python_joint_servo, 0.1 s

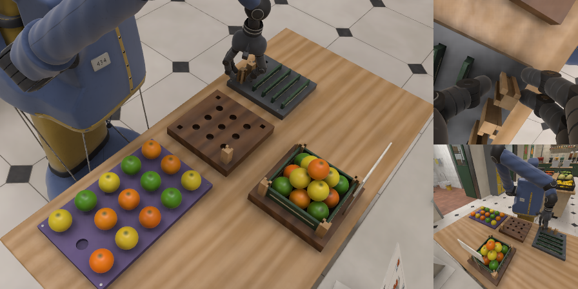R joints 136 0 -111 111 -50 38 14, 533 219 46, -5 2 -100, -98 -22 5, 35, tips 0 -30 176, 15 28 178, -15 28 178. Torso joints 390. Base. Camera 914 -778 945, -26 58 -77, 87 49 8
arm.servo_j([2.378, -0.008, -1.941, 1.932, -0.869, 0.660, 0.238])
arm.gripper.move(0.035)
arm.move_thumb(0.000, -0.030, 0.176)
arm.move_index(0.015, 0.028, 0.178)
arm.move_middle(-0.015, 0.028, 0.178)
torso.move(0.390)
base.move(0.000, 0.000, 0.000)

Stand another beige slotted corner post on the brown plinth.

arm.gripper.move(0.026)
arm.move_thumb(0.000, -0.023, 0.176)
arm.move_index(0.015, 0.019, 0.178)
arm.move_middle(-0.015, 0.020, 0.178)
